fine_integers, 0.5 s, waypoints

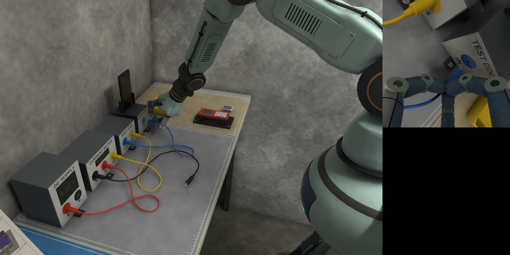R 609 -257 43, 56 -5 -83, 35 -89 29, 1, tips 0 -9 133, 7 3 130, -6 7 134. Base. Camera 210 597 625, 25 -80 -54, -95 -30 0
60901,-25733,4290,27718,6360,8309,120,0,-873,13328,705,346,12986,-639,665,13425,0,0,0

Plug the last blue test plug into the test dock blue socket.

61908,-25709,4138,27723,5744,8352,0,0,-370,12989,572,326,12941,45,-23,12866,19,-3,-2
